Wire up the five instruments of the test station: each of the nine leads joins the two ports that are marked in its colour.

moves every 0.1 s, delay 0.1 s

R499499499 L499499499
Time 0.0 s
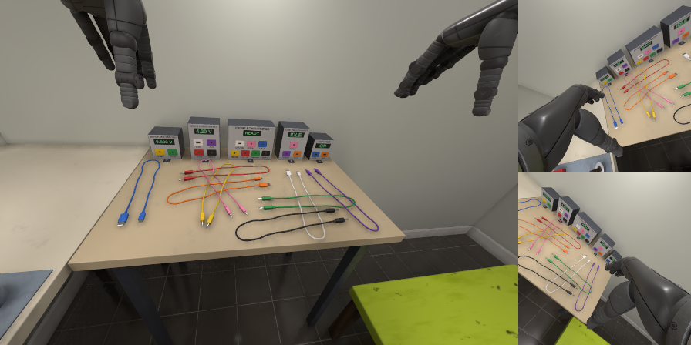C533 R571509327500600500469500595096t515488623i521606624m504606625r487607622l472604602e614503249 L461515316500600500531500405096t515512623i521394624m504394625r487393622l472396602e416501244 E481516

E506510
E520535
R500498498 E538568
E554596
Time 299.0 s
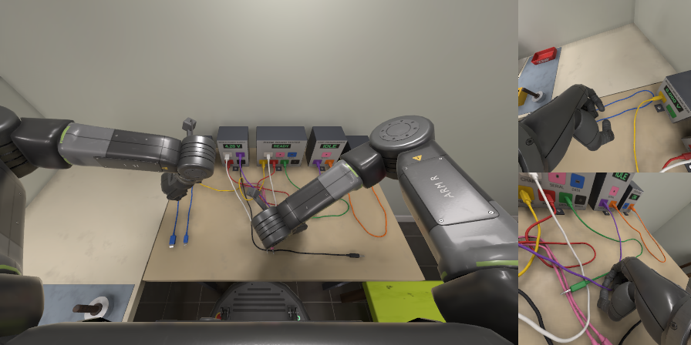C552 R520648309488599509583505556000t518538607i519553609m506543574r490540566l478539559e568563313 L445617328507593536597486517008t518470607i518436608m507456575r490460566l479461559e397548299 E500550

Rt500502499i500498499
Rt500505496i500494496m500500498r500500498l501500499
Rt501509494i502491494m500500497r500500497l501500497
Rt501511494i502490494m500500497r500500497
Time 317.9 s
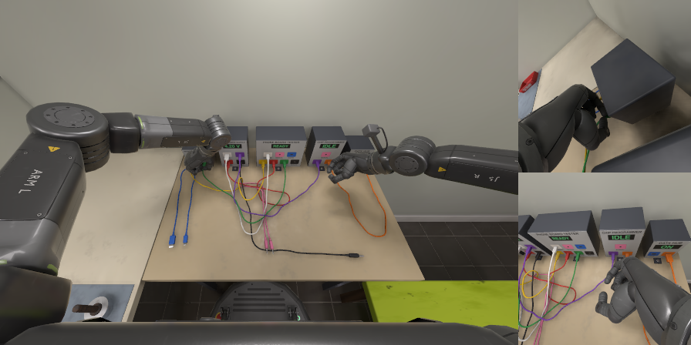C552 R554619337435574484517534592008t517531606i518564608m507544574r490540566l478539560e629545267 L445640361506600503600494503000t514463606i519449609m507455563r490457556l478459551e418555310 E500550

L498499509
L498498511
L498498513
L498498515
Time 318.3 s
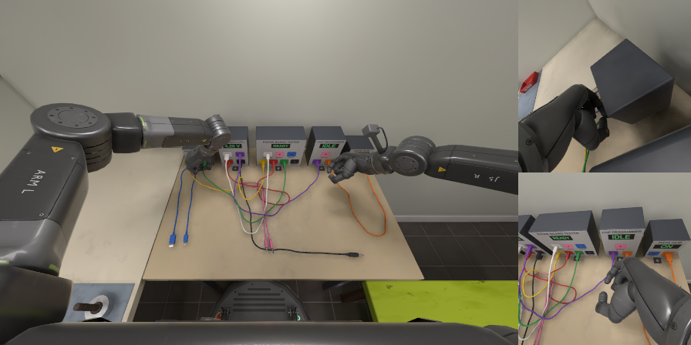C552 R554619337435574484517534593008t517531606i518564608m507544574r490540566l478539560e629545268 L445640362506600503600494503000t513463606i519449609m507455563r490457556l478459551e419556312 E500550

L499497515
L499496515
L498499515
L497501515
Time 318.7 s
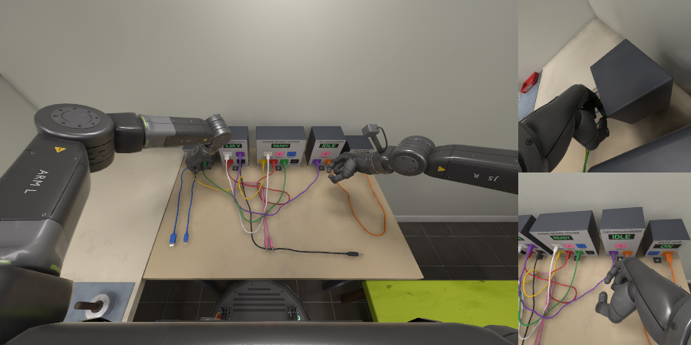C552 R554618338435574484517534593008t517531606i518564608m507544574r490540566l478539560e629545269 L445640363506600502600494503000t513463606i519449609m507455563r490457556l478459551e419556312 E500550

L496499515
L497497516
L498497516
L499499515
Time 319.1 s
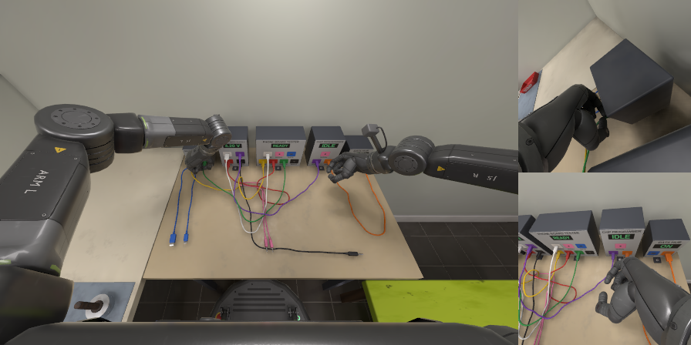C552 R553619338435574484517534593008t517531606i518564608m507544574r490540566l478539560e628545269 L444640363506600502600494503000t513463606i519449609m507455563r490457556l478459551e419557313 E500550

L499499508
L498499502
L498499501
hold
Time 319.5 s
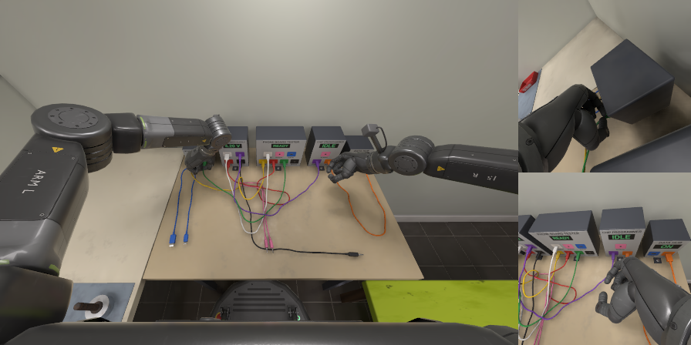C552 R554619338435574484517534592008t517531606i518564608m507544574r490540566l478539560e629545268 L445640362506600504600494503000t513463606i519449609m507455563r490457556l478459551e418556311 E500550

hold
hold
L499498504
R499499500 L498498507
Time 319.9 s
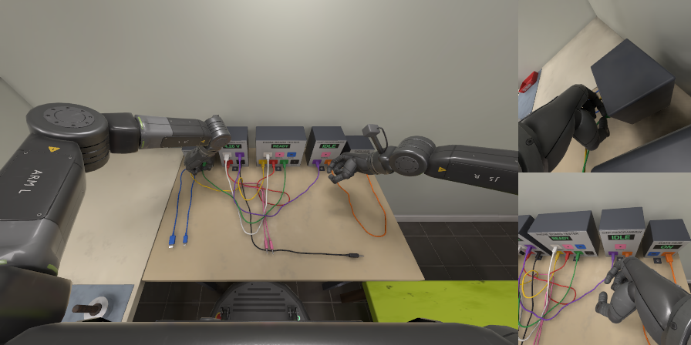C552 R554619337435574484516534592008t517531606i518564608m507544574r490540566l478539560e629545267 L445640361506600503600494503000t513463606i519449609m507455563r490457556l478459551e417556310 E500550

L498497509
L498497510
L498498512
L498497514
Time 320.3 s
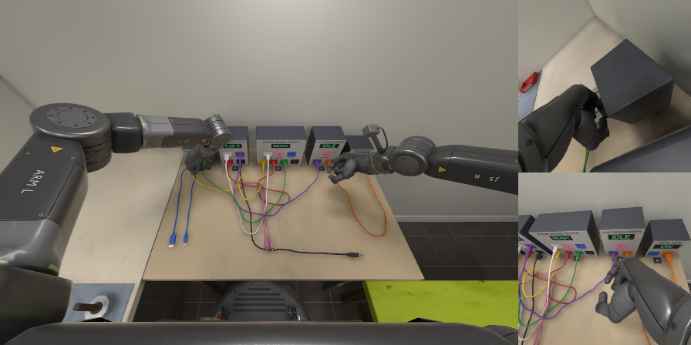C552 R554619337435574484517534593008t517531606i518564608m507544574r490540566l478539560e629545268 L445640362506600503600494503000t513463606i519449609m507455563r490457556l478459551e418556311 E500550

L498497516
L498497518
L499496519
hold
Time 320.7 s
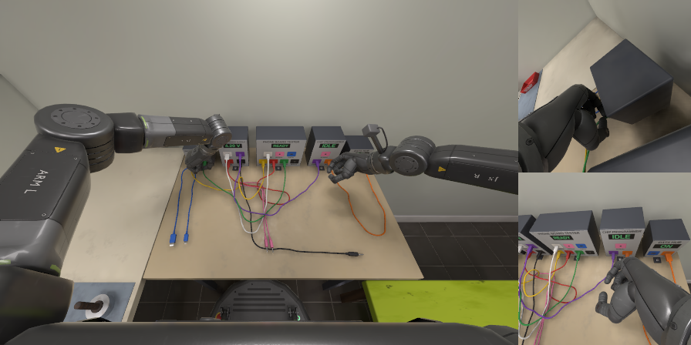C552 R554618338435574484517534593008t517531606i518564608m507544574r490540566l478539560e629545269 L445640363506600502600494503000t513463606i519449609m507455563r490457556l478459551e419557313 E500550

L497498518
L499502503500500500500
hold
hold
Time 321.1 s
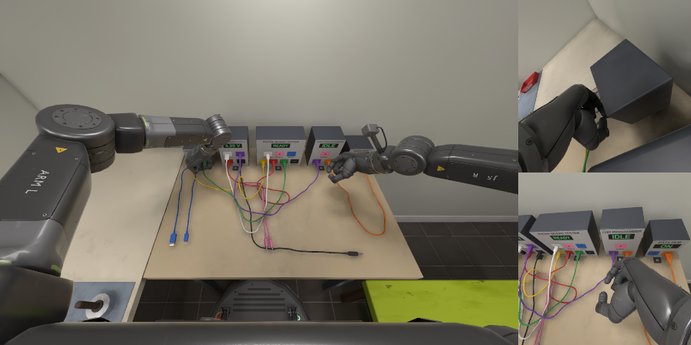C552 R554619338435574484517534592008t517531606i518564608m507544574r490540566l478539560e629545269 L445640362506600502600494503000t513463606i519449609m507455563r490457556l478459551e419557312 E500550

hold
hold
hold
L500499504
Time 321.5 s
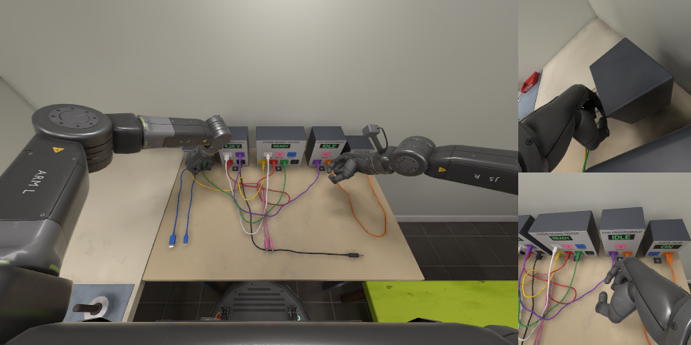C552 R554619337435574484517534593008t517531606i518564608m507544574r490540566l478539560e629545267 L445641361506600502600494503000t513463606i519449609m507455563r490457556l478459551e419556311 E500550

L500499503
L499499502
L499499503
L499498503
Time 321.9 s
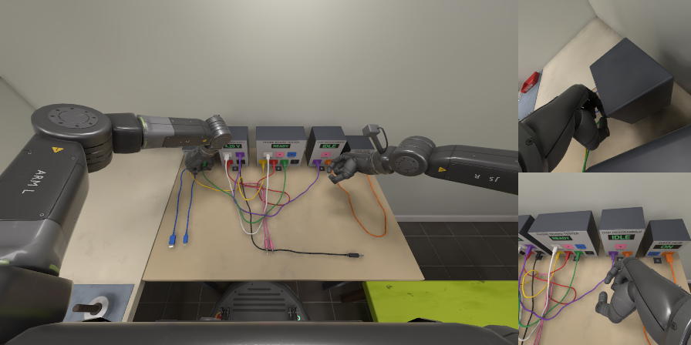C552 R554619337435574484517534592008t517531606i518564608m507544574r490540566l478539560e629545267 L445641361506600502600494503000t513463606i519449609m507455563r490457556l478459551e418556311 E500550

L499497503501501500500
L498497504
L498497504501500500500
hold
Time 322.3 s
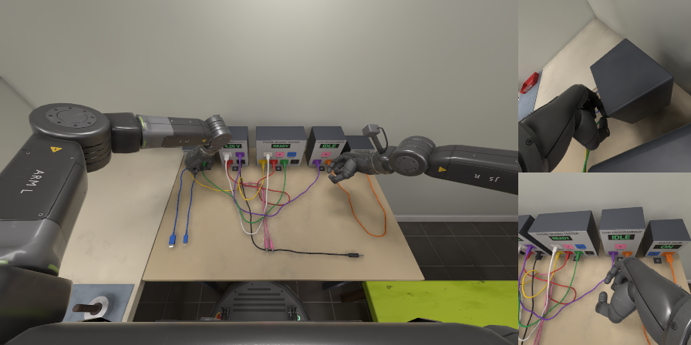C552 R554619337435574484517534592008t517531606i518564608m507544574r490540566l478539560e629545267 L445640361506600502600494503000t513463606i519449609m507455563r490457556l478459551e418556311 E500550

hold
R499500497500504498500t500504500i500495500e502502498 L499498501t506487493i503513490l501500501
R498501494500508497500e503508494 L498498499t505494496i501504494m499501504r500500503l501501503e499498500
R498501489501515494500t500504500i500495500e504513491 Lt504503501i499493498m499501509r500504505l501502507
R498501485501521491500i500495500e503511495 L498497499t503507500i498488499m500501507r500503508l500501505
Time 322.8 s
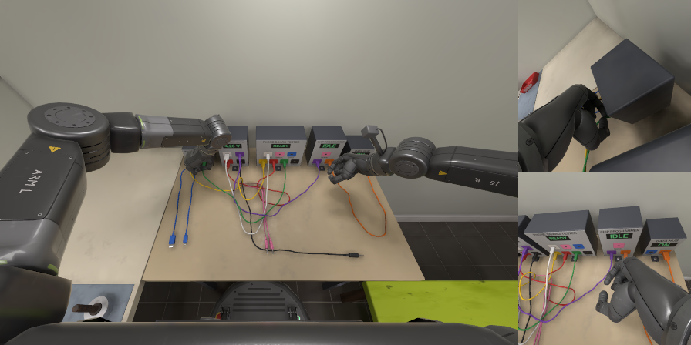C552 R554619335436576489525534591002t517534606i518559608m507544574r490540566l478539560e630547264 L445640360506600503600494502000t515463606i519448608m506456565r490457558l478459553e418555310 E500550

R498501483501526490500i501495500 L498493497t502508501i498488501l500501503
R496501484500527490500t500502500i501495500 L498488494501500499500i499493501m500500502r500500504l500500502
R496501485499527490500t500502500i501495500 L499479491502503499500t501502500i500498500m500500502
R496502485497527490500t500503500 L500474487503507498500m500500503l501500502
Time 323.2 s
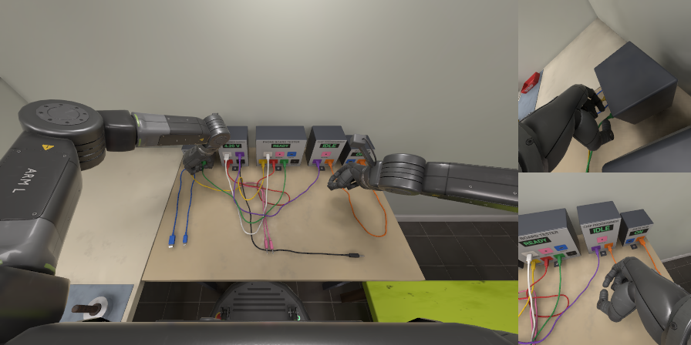C552 R553620330446584508556528578000t517536606i519554608m507544574r490540566l478539560e629549267 L444637359506600503600494502009t517470607i518436608m507457571r490460565l478461557e416553310 E500550

R496502484496527490500t500503500 L504478485506514496500t500499500i500501500r500500501
R496503484494528490500t500504500 L507486485509520494500
R496503484493528491500t500505500e465498543 L509491486509524493500
R495503485492527491500t500501499i500498499e465496540 L510492486509525492500
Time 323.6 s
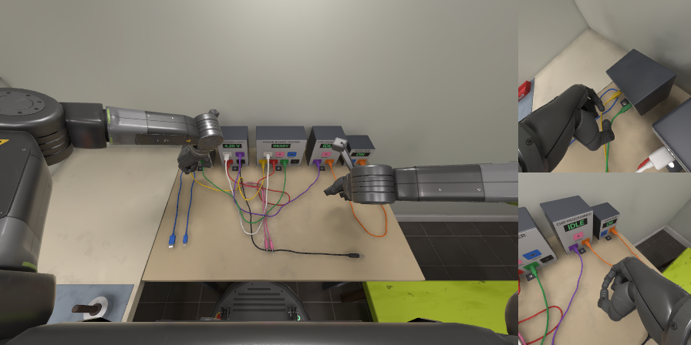C552 R553622324464591522584522549000t517539607i519552608m507544574r490540566l478539560e620550282 L446629354513599510598489483008t518470606i518436608m507457574r490460566l479461559e406546305 E500550

R493504485492527493500t500502498i500497498m500500498r500500498l501500498e465499535 L510492486509524491500
R490505484492528494500t501502498m500500497r500500497l501500497e463503532 L509492486508524490500
R487505484492528495500m500500497r500500497e463499529 L509491487507524489500
R484506484493528496500m500500497r500500497l500501498e462495526 L510490487506524488500
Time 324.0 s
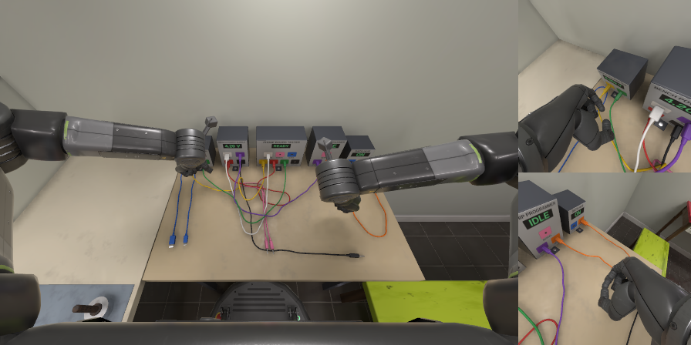C552 R551624318485596522599515505000t517540606i519551608m507544572r490540564l479539557e602550299 L452626348532594515581481445008t518470607i518436608m507457574r490460566l479461559e391544295 E500550

R481506484494529497500m500500497r500501498e462491523 L510491487504524487500
R478507483495529498500l500501499e465498519 L510491488503524487500
R474508483495529499500r500501499l500500499e467507516 L510493488502525487500
R471509483496529499500e471515513 L511491489501524487500
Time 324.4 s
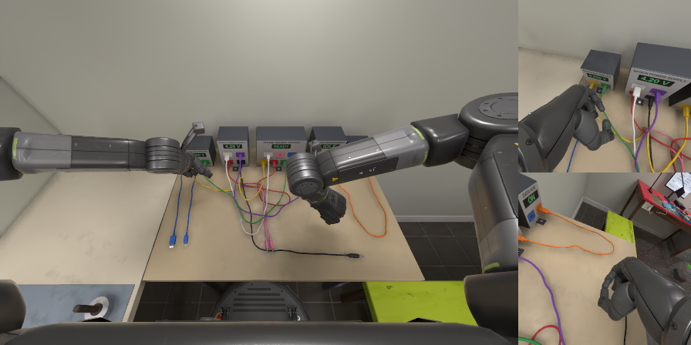C552 R544627312496598519594510468000t518540606i519551608m507544569r490541561l479540556e591548306 L457623344550587507557474422008t518470607i518436608m507457574r490460566l479461559e383545287 E500550

R468509482497529500500t500502499 L510491490500522488500
R466509482497529500500 L509492491499519489500
R465510482497529500500 L507495493499513492500
R464511482498529500500 L505496496500508495500
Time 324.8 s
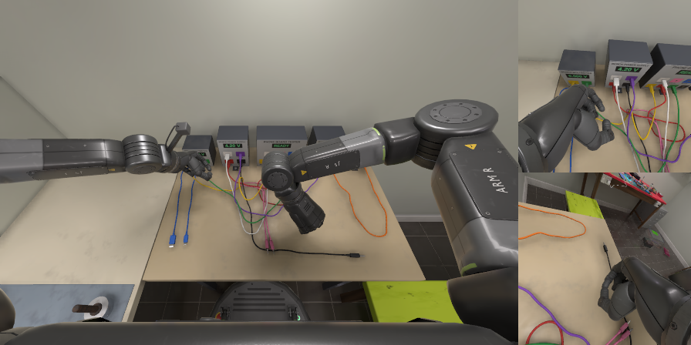C552 R529631303505599513569506428000t517540606i519551608m507544569r490541561l478540555e576557311 L462619339564576487521466408008t518470607i518436608m507457574r490460566l479461559e377544279 E500550

R464510482498528500500
R464510482498528500500t501501499i501498499
R468509484498526501500 L501498499
R473508486499522501500t500501499e493519497
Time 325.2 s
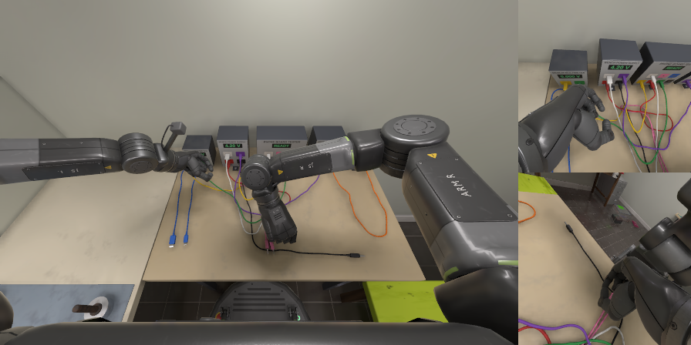C552 R514636296510599506534502406000t518539606i520551608m507544568r490541561l478540555e569565312 L462618338566574484516466407008t518470607i518436608m507457574r490460566l479461559e377544279 E500550

R482505490499516501500
R489503493500510501500
R495501497 L501500499
hold
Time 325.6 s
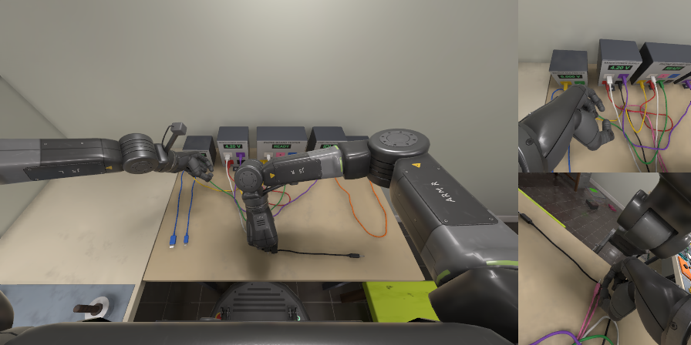C552 R507639293511599503515502401000t517539606i520551608m507544568r490541561l478540555e567570312 L462619338566574484516466408008t518470607i518436608m507457574r490460566l479461559e377544279 E500550

R501499500500500500500
hold
hold
hold
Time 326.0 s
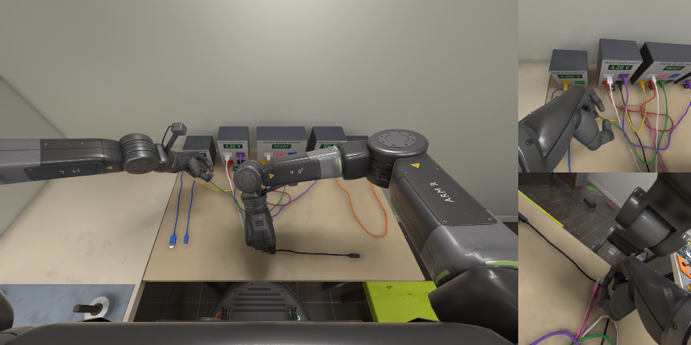C552 R506639293511599503514502401000t517539606i520551608m507544568r490541561l478540555e567570312 L462619338566574484516466408008t518470607i518436608m507457574r490460566l479461559e377544279 E500550

R502500499 L502499498
R503500499
hold
L502498499
hold
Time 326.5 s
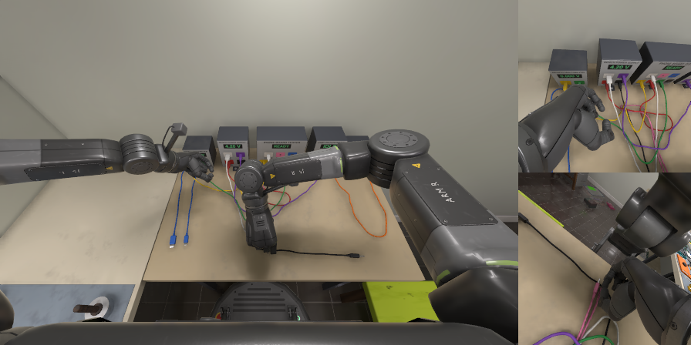C552 R507639293511599503514502401000t517539606i520551608m507544568r490541561l478540555e568570311 L463619338566574484516466407008t518470607i518436608m507457574r490460566l479461559e377544279 E500550

hold
R501501498500502500500
R501503498500504500500t501502499
R502505497500506501500
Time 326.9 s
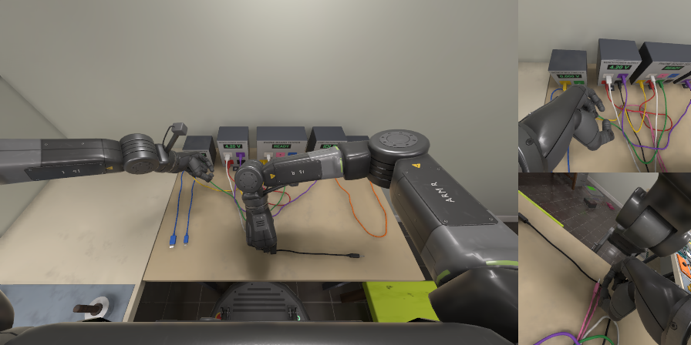C552 R507639292511599503512502401000t517539606i520551608m507544568r490541561l478540555e568570311 L463619338566574484516466408008t518470607i518436608m507457574r490460566l479461559e377544279 E500550

R502507497500507501500
R502510497500507500500t500502499
R502512498500506500500
R502510498500504500500
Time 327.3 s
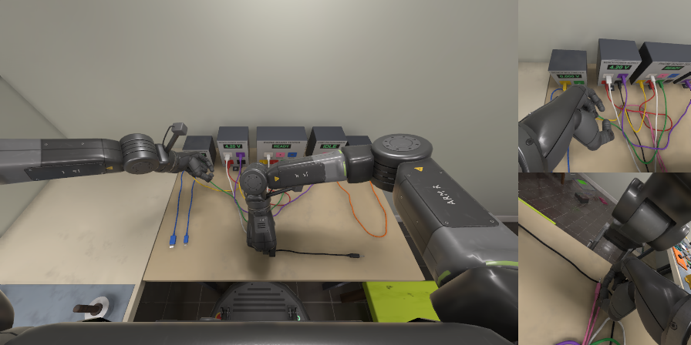C552 R507643291511599502503501400000t518539606i520551608m507544568r490541561l478540555e571573310 L463619338566574484516466408008t518470607i518436608m507457574r490460566l479461559e377544279 E500550

R501508499
R503504500
R507503500t501503499i500498499
R511501500t501507497i500494497m500500499r500500499l500500499
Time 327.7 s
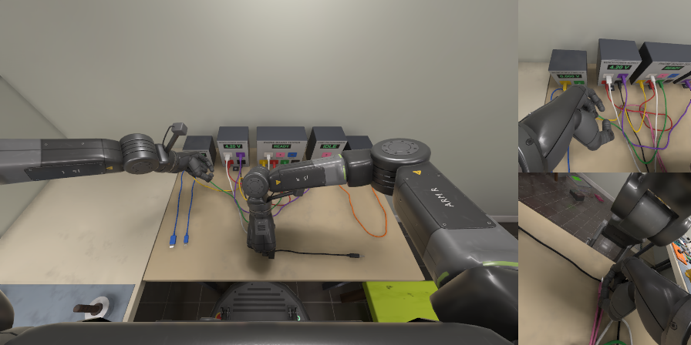C552 R508646291511599501500501400000t517540606i520551607m507544568r490541561l478540555e572574310 L463619338566574484516466408008t518470607i518436608m507457574r490460566l479461559e377544279 E500550

R514500500t502508496i501493496m500500497r500501498l500501498
R515500500t501508496r500500497 L501499499
R514500499m500500497r500501497l501501498
R511499500t501507497i501494497m500500497l500501498
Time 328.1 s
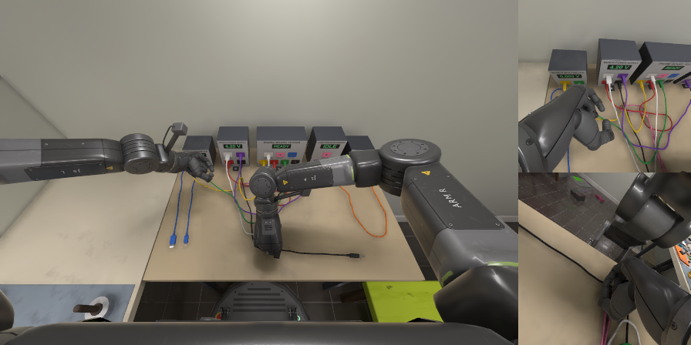C552 R513646292511599501500501400000t517540606i519550607m507544566r490542559l478541553e575574309 L463619338566574484516466408008t518470607i518436608m507457574r490460566l479461559e377544279 E500550

R508498500t501508496i501493496m500501498r499501498
R505496500500502500500
R503493499500503500500m500501499
R501489500500505500500i499494496
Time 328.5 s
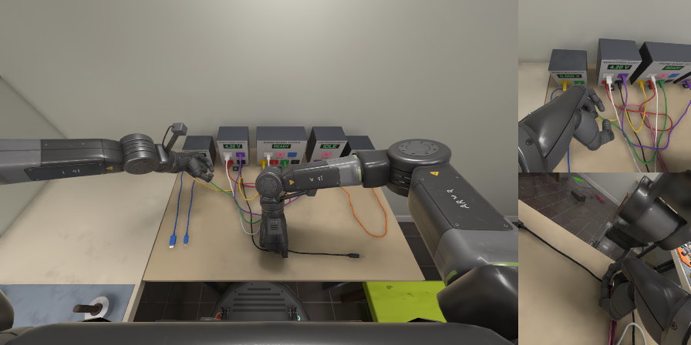C552 R516645292511599501498501400000t517541606i522549607m507545563r490543556l478542551e579572308 L463619338566574484516466408008t518470607i518436608m507457574r490460566l479461559e377544279 E500550

R501487500500506500500
R501488500500506500500t501503499i498498499m500501498r500501498l500501498
R501491500501504500500t501501499i500499499m500500501r500501500l501500500
Rt502501499i501499499m500499503r500499502l501499502
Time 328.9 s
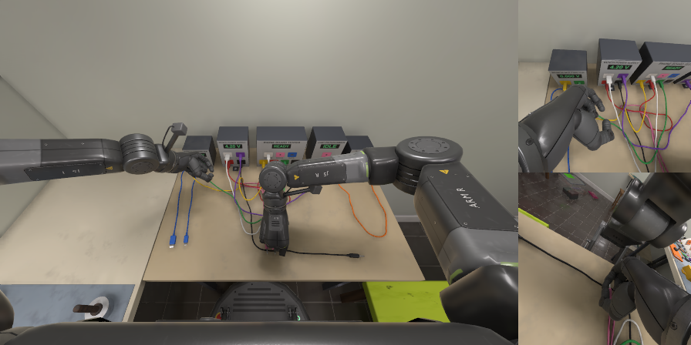C552 R516641292511599500491501400000t516540606i519550608m507546562r490543555l478542550e582570308 L463619338566574484516466408008t518470607i518436608m507457574r490460566l479461559e377544279 E500550

R500498499500501500500i501499499m500498505r500499504l501498503
Rr500499503l501499503
R501499499i500499499m500500502
R501500499m500500501r500500501
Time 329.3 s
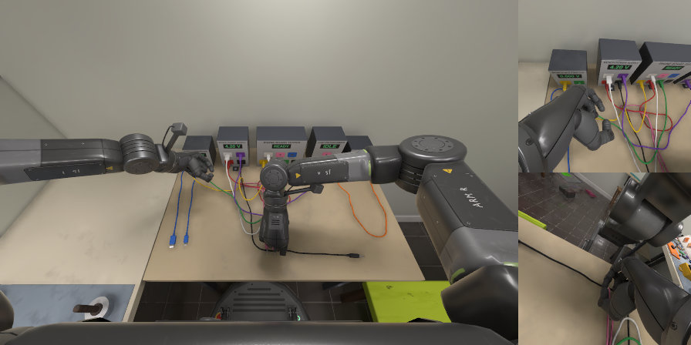C552 R516640292511599501489502401000t517540606i520551607m507544567r490542559l479541554e582570308 L463619338566574484516466408008t518470607i518436608m507457574r490460566l479461559e377544279 E500550

R497500499500499500500
R493501498500497500500m500500501
R488501498500496501500
R485503498500495501500
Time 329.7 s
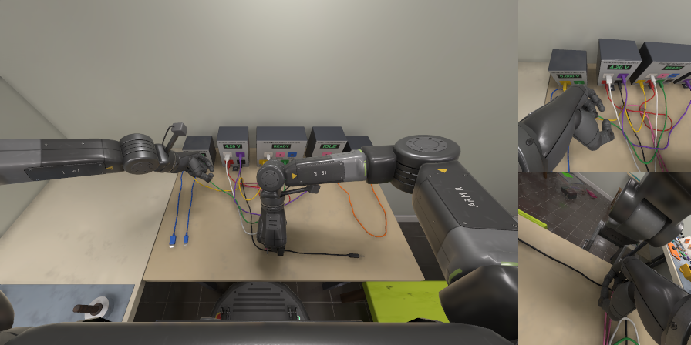C552 R513641292511599501493501400000t517540606i520551607m507544568r490542560l479541554e578571309 L463619338566574484516466408008t518470607i518436608m507457574r490460566l479461559e377544279 E500550

R484505498500495500500t500501499
R487508498501496500500r500499501
R493510498
R499512499
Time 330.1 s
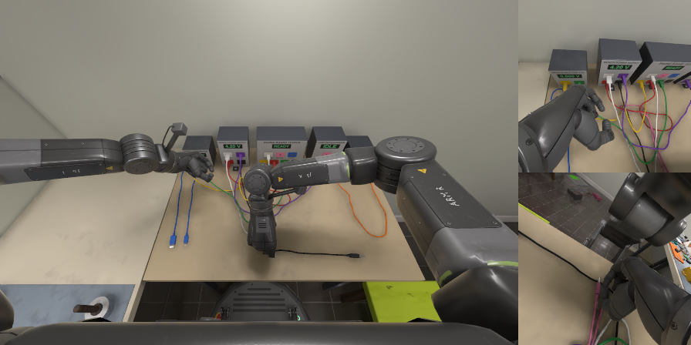C552 R507644292510599502498502400000t517539606i520551607m507544568r490541561l479541554e572573310 L463619338566574484516466408008t518470607i518436608m507457574r490460566l479461559e377544279 E500550

R501509499500500500500
R501506499
hold
Rt501504498i501496498
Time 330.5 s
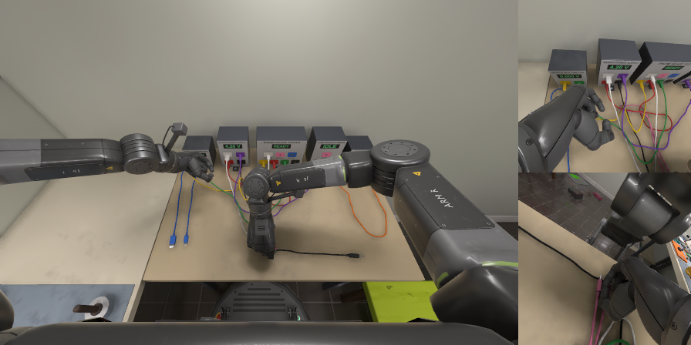C552 R507647292511599502498502400000t517540605i520551607m507544568r490541561l479541554e571575309 L463619338566574484516466407008t518470607i518436608m507457574r490460566l479461559e377544279 E500550

R503500500t501505498m500500498r500501498l500500499
R507499500t501506497i501495497m500500497r500501497l500500498
R511499500t501507497i500494497
R513499500t501507497i499493496m500500497r500501498l500501498
